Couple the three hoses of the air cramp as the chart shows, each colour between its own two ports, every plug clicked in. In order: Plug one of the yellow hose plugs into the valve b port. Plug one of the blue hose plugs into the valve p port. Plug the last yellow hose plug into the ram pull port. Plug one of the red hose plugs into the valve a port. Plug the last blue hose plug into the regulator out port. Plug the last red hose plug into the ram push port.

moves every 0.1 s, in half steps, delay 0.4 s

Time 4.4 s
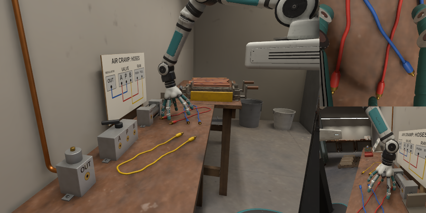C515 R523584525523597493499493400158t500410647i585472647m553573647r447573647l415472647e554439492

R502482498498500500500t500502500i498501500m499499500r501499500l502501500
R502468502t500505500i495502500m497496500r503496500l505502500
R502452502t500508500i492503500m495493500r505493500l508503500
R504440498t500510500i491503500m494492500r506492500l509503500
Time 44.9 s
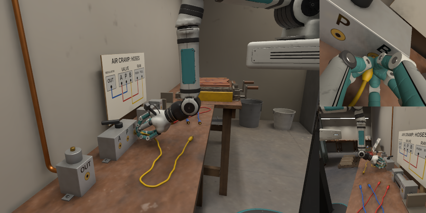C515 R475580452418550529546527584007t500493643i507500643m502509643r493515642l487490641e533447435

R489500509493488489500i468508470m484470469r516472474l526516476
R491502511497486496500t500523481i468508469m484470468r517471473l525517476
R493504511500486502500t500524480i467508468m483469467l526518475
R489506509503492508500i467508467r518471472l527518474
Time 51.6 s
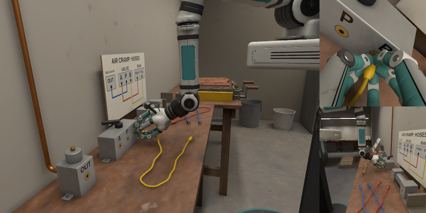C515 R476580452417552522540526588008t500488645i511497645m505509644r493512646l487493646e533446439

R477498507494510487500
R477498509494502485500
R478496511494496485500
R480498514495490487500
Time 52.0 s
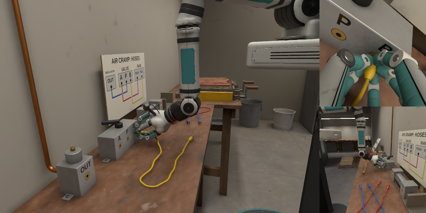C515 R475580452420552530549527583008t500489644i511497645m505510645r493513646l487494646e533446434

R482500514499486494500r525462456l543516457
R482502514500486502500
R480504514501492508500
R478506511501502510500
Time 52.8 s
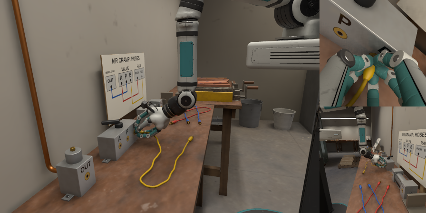C515 R475580452420556522542526587008t500489644i511497644m504510644r492512647l486493647e533443439

R502502502
R508502501
R510502501
hold
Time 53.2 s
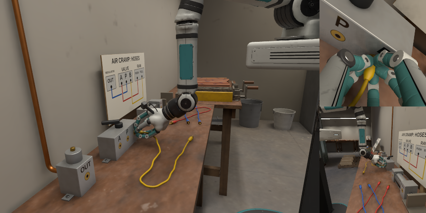C515 R475580452420555525545526585008t500489644i511497644m504510644r492513647l487493647e533444437

hold
R506502503t500516490i477507484m487480483r515478482l525511482
R502502502t500501500i499500500m500499500r500499500l501500500
Rt500499500i501500500m500501500r500501500l499500500
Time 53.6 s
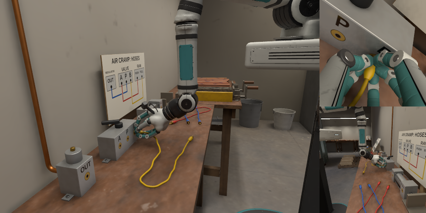C515 R475580452420555525545527585008t500489644i511497644m504510645r493513647l487493647e533444437

R500502502
Rt500500499i501500499m500500499r500499499
Rt500500499i501500500m500500499r500500499l500500499
Rt500495499i505498500m503503499r497503499l496499499
Rt500489500i511496501m508509500r493507498l491499498
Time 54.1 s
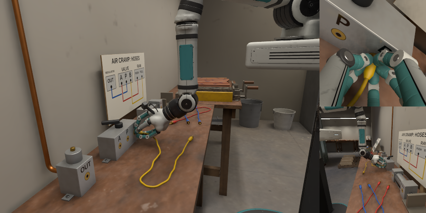C515 R475580452421555525545526585013t500487645i512497645m506512646r491515648l484491648e533444437

Rt500482501i516494501m511512501r492509499l487499498
Rt500485502i516494502m510512502r492509500l488499500
R504496498i518494503m507508502l491499501
R506494499t500497501i518494504
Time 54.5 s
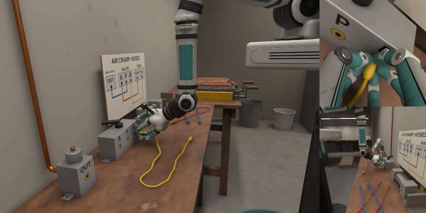C515 R475581452421556525545526585017t500484644i515496644m507513644r490516647l483491647e533444437

R510494497i517494504
R513492495i515495503
R517488496i512496503
R519482496
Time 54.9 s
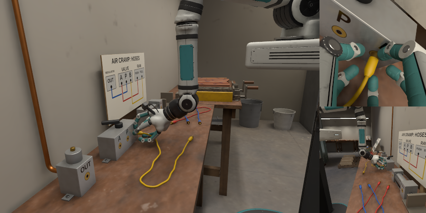C515 R476581452421556525545526585047t500468646i525492644m518525646r482525646l470490646e533444437

R522476501500494500500i504499502
R525468507500488500500i493502500
R534462520500482498500i490503499
R543458527500476498500
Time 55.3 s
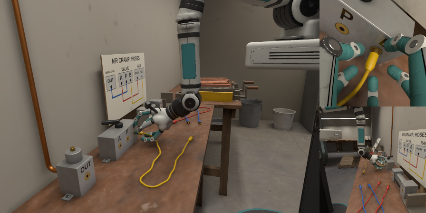C515 R479579451421556525545526585049t500467646i539487647m519526647r481526646l469490646e534443436

R552462535498470498500
R557470541498466498500
R559482543500464498500
R559490543500464496500
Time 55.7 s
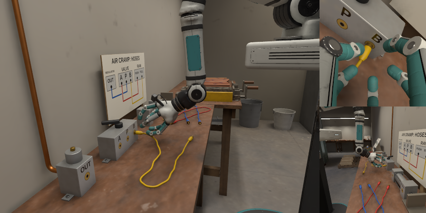C515 R486571454419557515534525590049t500467646i533489647m519526647r481526646l469490647e537434445

R557492543500464496500
R553494543500464498500
R553498541498462498500
R551498541498462496500
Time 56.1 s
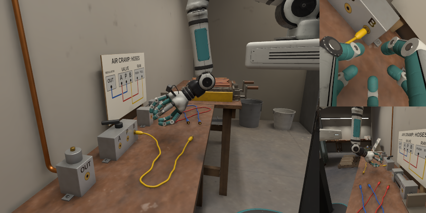C515 R497567462419558496514525596049t500467646i532489647m519526647r481526646l469490647e543429463

R549498542500462496500
R549498542502462496500
R549498542502464496500
R550496540502464496500
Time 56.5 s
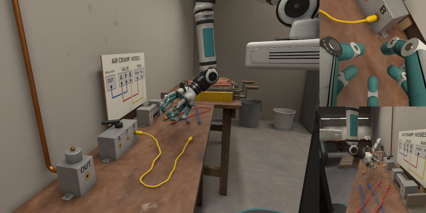C515 R508566470424560475488525596049t500467646i532489647m519526647r481526646l469490647e554427484

R550498540502462496500
R548498540502462496500
R548498540502464496500
R550498540502464498500
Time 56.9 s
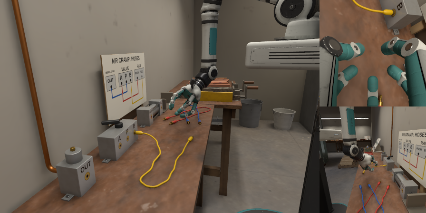C515 R519566478435562456463524590049t500467646i532489647m519526647r481526646l469490647e566426496

R550498540502462498500
R551498541502462496500
R551500542502464496500
R553504543502464498500
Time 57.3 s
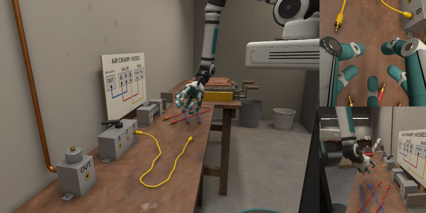C515 R531565487452564440438523575049t500467646i532489647m519526647r481526646l469490647e575426504

R555510543502464498500
R555516543504466498500
R548526538504470498500
R539532531502476498500
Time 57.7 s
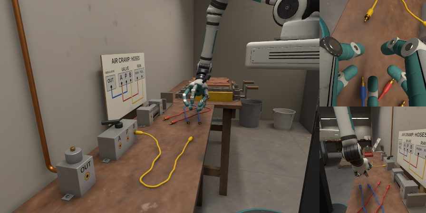C515 R542565495469566432422523558049t500467646i532489647m519526647r481526646l469490647e579428507

R526532519502482498500
R517526512502488500500
R509514505
R504504500500498500500
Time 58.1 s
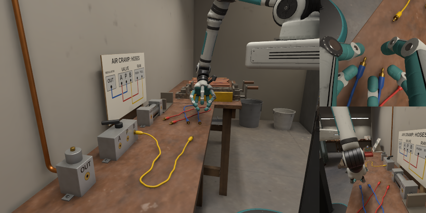C515 R554571505487567427410523537049t500467646i532489647m519526647r481526646l469490647e581436512

hold
hold
R500498498
hold
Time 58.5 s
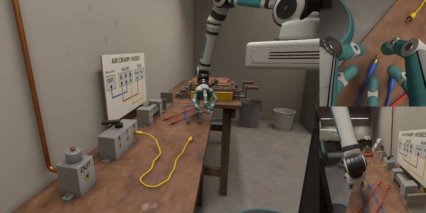C515 R557575506491568427408523532049t500467646i532490647m519526647r481526646l469490647e581440514

R498498498
hold
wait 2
R493506493
R483514488
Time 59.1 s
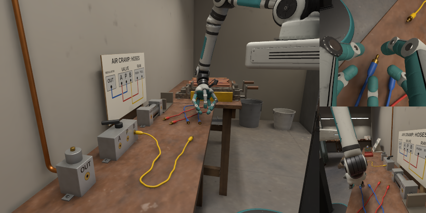C515 R556575506491568427408523532049t500467646i532490647m519526647r481526646l469490647e581440514

R478522485502500500500
R476526485
R479524487
R487522492
R495522495
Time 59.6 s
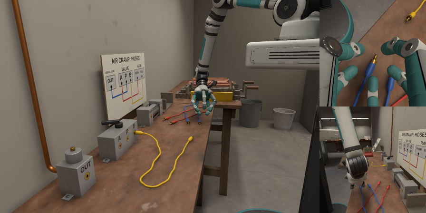C515 R554577505491568427408523532049t500467646i532490647m519526647r481526646l469490647e578442513

R498520498
R502516498
R502512500t500501500i497501500m499498500r501499500l501501500
R502508500t500504500i494502499m497496499r502496500l504502500
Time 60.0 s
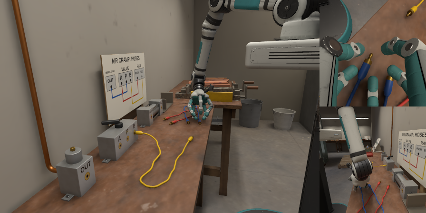C515 R550583503492568427408523532049t500467646i532490647m519526647r481526646l469490647e575447513

R502508498m497496500r501497501
R500508496t500504500i495502500m497496500r501497501l502502501
R500506496t500504500m498497500r500497501l502502501
R502506496t500504499i495502498m497495498r501496499l503503499
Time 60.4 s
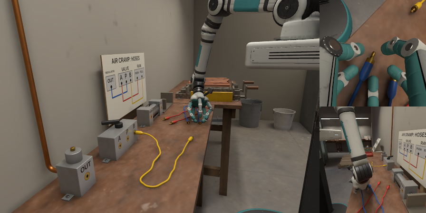C515 R549586503491568428408523532047t500468646i531490647m518526647r483525646l472489646e575449514

R502506496t500512494i483506491m489485491r508486492l514507492
R502506496t500522488i470510481m482475481r515475482l526512482
Rt500529481i463512469m477469469r521467469l535515470
R500500498i473509476m483477476r516469471l530517472
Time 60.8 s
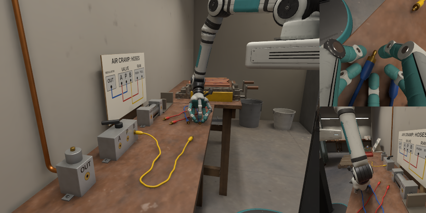C515 R549587503491569428408522532037t500472646i525492647m516522647r487521646l477490646e575450514

Rt500511492i483506486m487483484r511476479l523516480
Rt500515489i478508481m485479479r515472473l527520474
Rm485479478l527520473
Ri478508480
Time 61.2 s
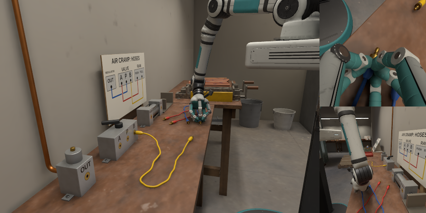C515 R550588503491569428408523532007t500489639i507497637m505507638r496514641l488489641e575451514

R502496498
R502486498
R502472500
R502462500
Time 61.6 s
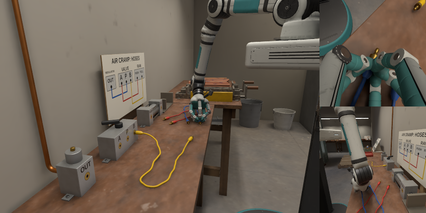C515 R549588503491568428408523532006t500490639i506498637m505507638r496513641l489489641e575451514

R502458498
R500460498
R500466500
R502480500
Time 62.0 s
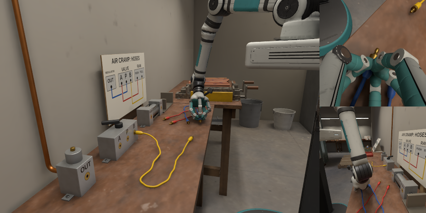C515 R550584503491568428408522532006t500490639i506498637m505507638r496513641l489489641e575448513

R502492498
hold
hold
R491488489500506500500
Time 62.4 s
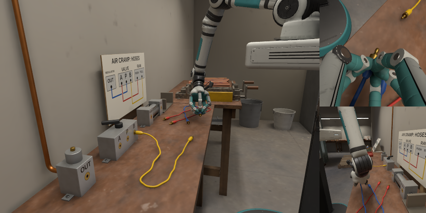C515 R549576503491569428408522532006t500490639i506498637m505507638r496513641l489489641e576441512

R479480475500512500500
R464482461500520500500
R456490450500528500500
R454494446500532500500
